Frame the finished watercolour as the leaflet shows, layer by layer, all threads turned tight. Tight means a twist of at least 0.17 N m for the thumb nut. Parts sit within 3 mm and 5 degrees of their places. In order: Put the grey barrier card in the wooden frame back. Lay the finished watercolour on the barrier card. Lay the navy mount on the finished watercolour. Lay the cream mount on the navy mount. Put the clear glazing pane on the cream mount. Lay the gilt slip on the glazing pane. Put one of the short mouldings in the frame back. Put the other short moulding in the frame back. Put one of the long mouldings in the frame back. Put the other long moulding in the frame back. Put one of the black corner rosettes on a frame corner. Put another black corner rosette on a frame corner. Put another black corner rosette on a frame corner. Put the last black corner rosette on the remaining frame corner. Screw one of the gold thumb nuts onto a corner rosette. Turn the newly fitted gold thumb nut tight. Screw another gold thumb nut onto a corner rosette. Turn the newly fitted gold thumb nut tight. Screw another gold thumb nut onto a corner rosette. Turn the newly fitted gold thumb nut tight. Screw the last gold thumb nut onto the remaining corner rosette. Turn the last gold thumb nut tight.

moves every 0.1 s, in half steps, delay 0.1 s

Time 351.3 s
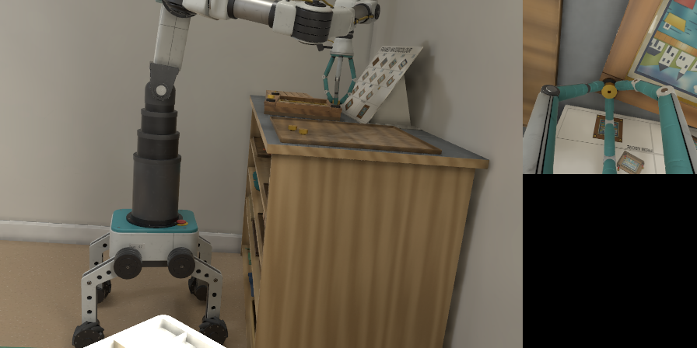C514 R568541687500600500519500598021t500483700i514508699m485507700e531484607

R497498500500352500500t500498500i502501500m499502500
R497498500500348500500t500496500i504502500m497503500
R497500500500348500500
R496498498500348500500
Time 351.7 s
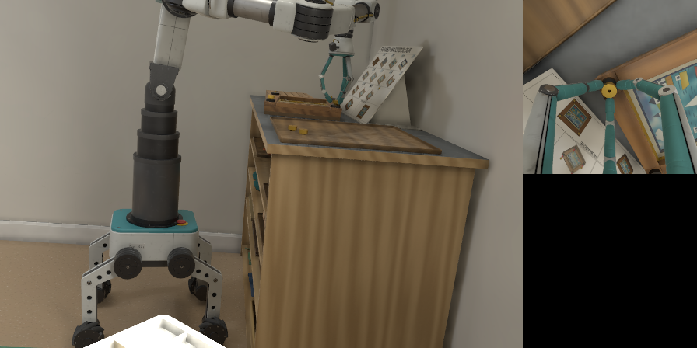C514 R568541687500600500442500582026t500480700i517510699m483510700e531482607

R497498500500348500500
R497496500500348500500
R497496500499348499500
R497498500499348499500
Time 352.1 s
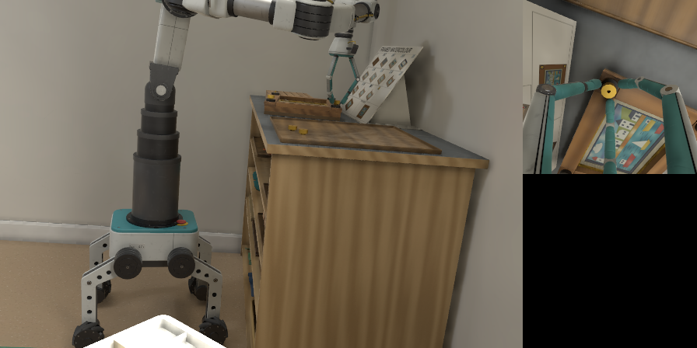C514 R568541686500600500400500507031t500478700i519511699m481511700e531481606

R499498501499348499500
R500498500500348500500i501500500
R500496500500348500500
R500498500499348501500
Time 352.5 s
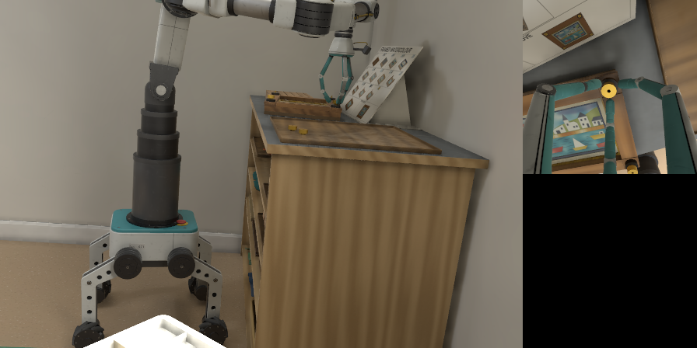C514 R568541686500600500431500428031t500478700i519511699m481511700e531480606

R499498501500348500500
R500498503500348500500
R499496501500348500500
R499496501500348500500
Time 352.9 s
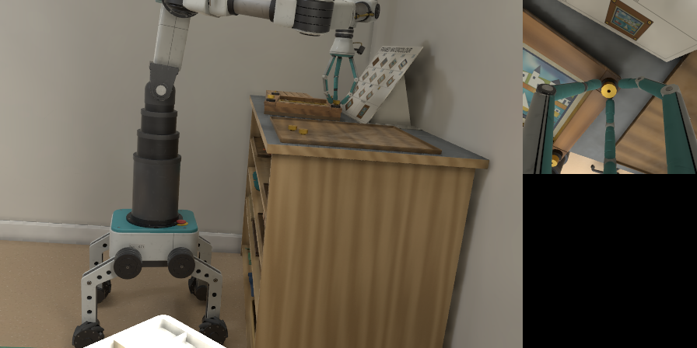C514 R568541686500600500512500401032t500478700i520511699m481511700e531479606

R498498504500348500500
R498498504500348500500
R498498504500348500500e501490501
R497498503500348500500
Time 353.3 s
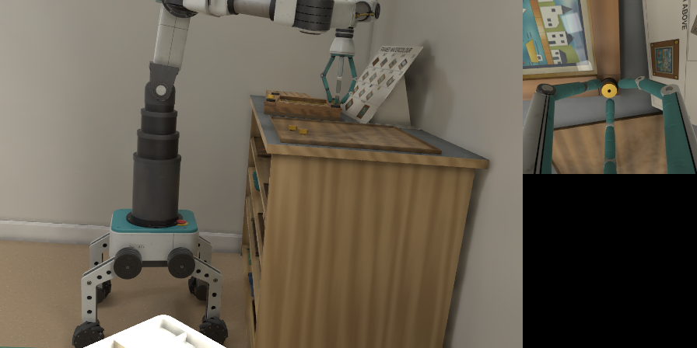C514 R568541686500600500584500446032t500478700i520511699m481511700e532478606

R497496503500348500500
R497498503500348500500
R497498503499356499500
R497498503499396499500
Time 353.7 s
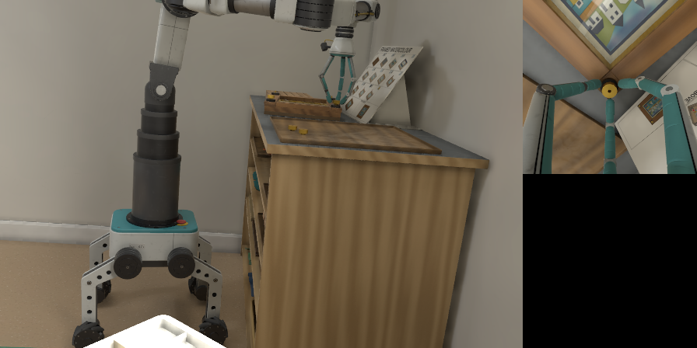C514 R568541687500600500595500531032t500478700i520511699m481511700e532476606

hold
hold
hold
hold
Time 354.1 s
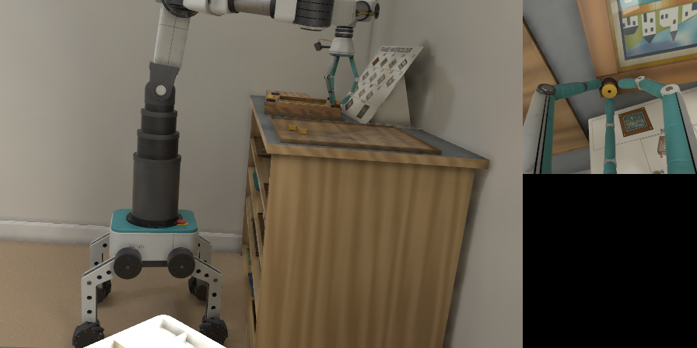C514 R568541687501600500572500570032t500478700i520511699m481511700e532476606

R499498501500500500500t500504499i498499500m503498499
Rt500506499i496498500m505497499
Rt500506500m504497500
Rt500504500i496498500m503498500
Rt500499500i496498500m503498500
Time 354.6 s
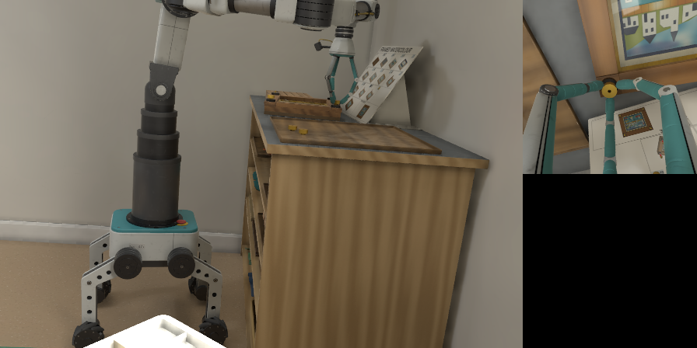C514 R568541687500600500572500570023t500482700i516509699m485509699e532476606

Ri496498500m504497500
Rt500503499i499499499m501499499
Rt500508498i493496497m507496497
Rt500513497i487493495m512493495
Rt500512496i486493495m513493495
R499496501500508500500
R499496501500548500500m513492495
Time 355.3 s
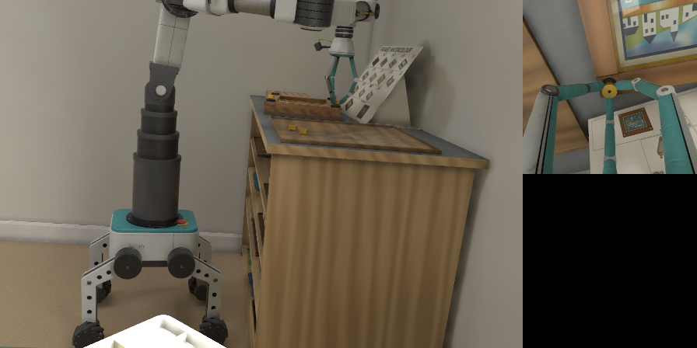C514 R568541687500600500572500570019t500484699i514507699m487508699e532476606

R499496501500596500500i486493495m514492495
R499496501500634500500t500512496i484493494m515490494
R500496500500648500500
R499496499500652500500i483494494
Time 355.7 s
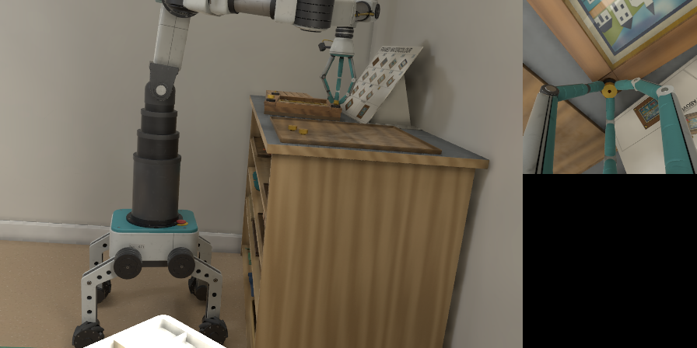C514 R568541687500600500597500523019t500484699i514507699m487508699e532477606

R499496499500652500500e499502496
R497496500499654499500
R497496500499654499500
R497496500499654499500
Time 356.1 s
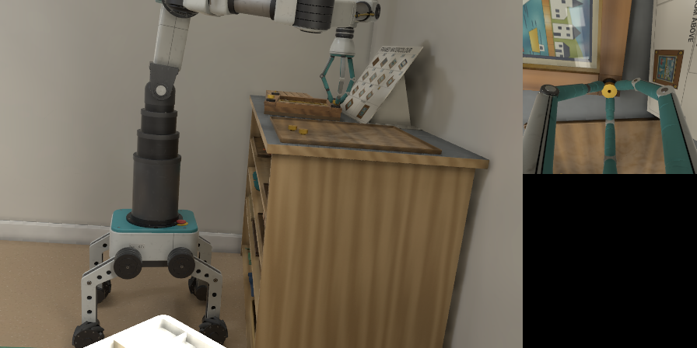C514 R568541686500600500580500440019t500484699i514508699m487508699e532477606

R496496498501652499500
R496496498501652499500
R496496498501652499500
R497496500500654500500
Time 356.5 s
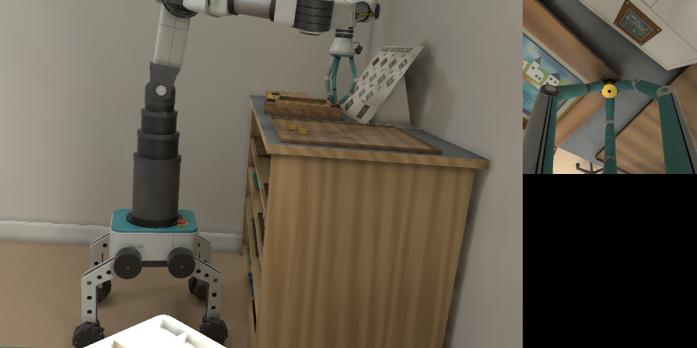C514 R568541686500600500504500400019t500483699i514508699m487508699e531479605

R496496501500654500500
R496496501500654500500i484495494
R496496501500652500500m514491494
R496496501500652500500e500504503
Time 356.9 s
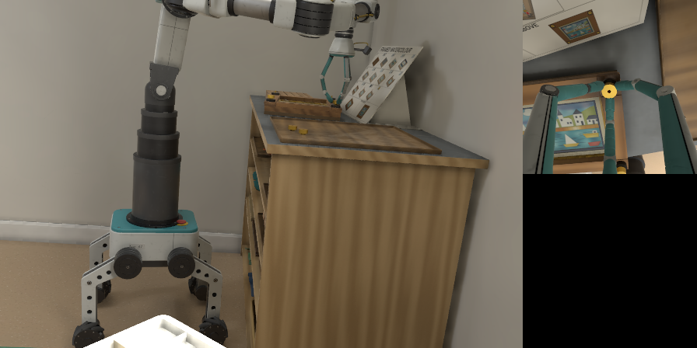C514 R568541686500600500425500434019t500484699i513508699m487508699e531480606

R496496501500652500500
R496496501500654500500
R496496504500654500500
R497496503500654500500i485494495m516492494
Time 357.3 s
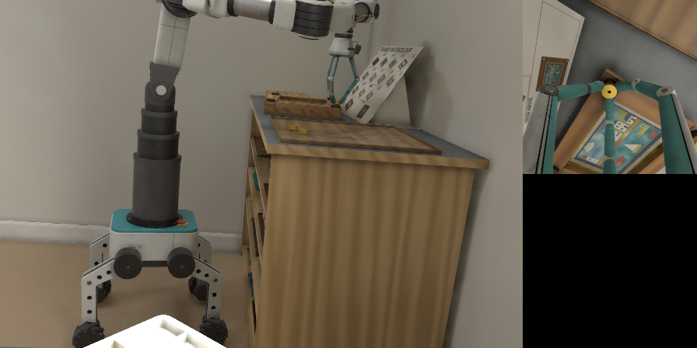C514 R568541686500600500401500517019t500484699i513508699m486508699e531481606

R497496503500652500500
R497496503500652500500
R497496503500652500500
R498496504500654500500
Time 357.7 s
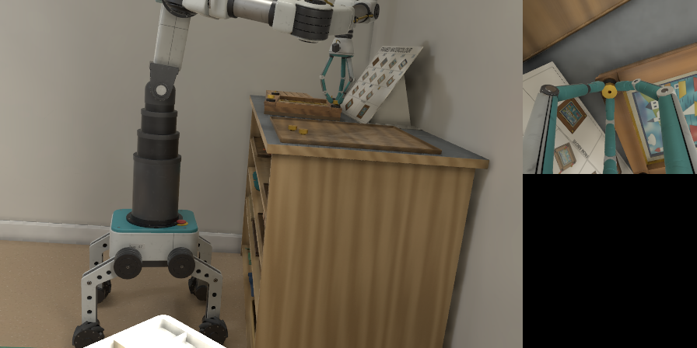C514 R568541686500600500450500587019t500484699i513509699m487508699e531483606

R500496503500646500500
R500496503500604500500
R499496501500556500500
Rt500510497i486495495m513492495
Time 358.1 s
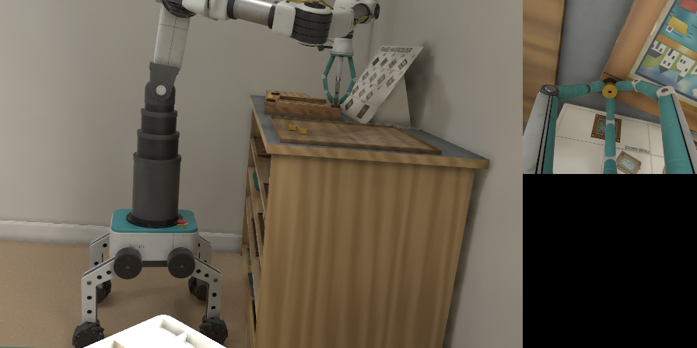C514 R568541687500600500523500597019t500484699i514509699m487508699e531485607

hold
Rt500508498i488496496m511493496
hold
R497496503500498500500t500504499i494498498m506497498
R498496504500494500500t500500499i499500500m501500500
R498498504500468500500t500499500i501500500m499500500
